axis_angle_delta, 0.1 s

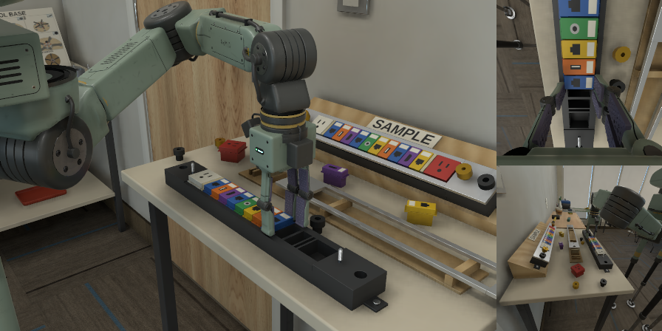R 501 -217 50, 1 1 -100, 100 0 1, 44. Base. Camera 51 -738 438, 55 73 -40, 80 -60 -2

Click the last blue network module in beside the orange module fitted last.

rotation: -0.44 0.90 -0.01 0.5; gripper: 5.4
base: 0.0 0.0 0.0
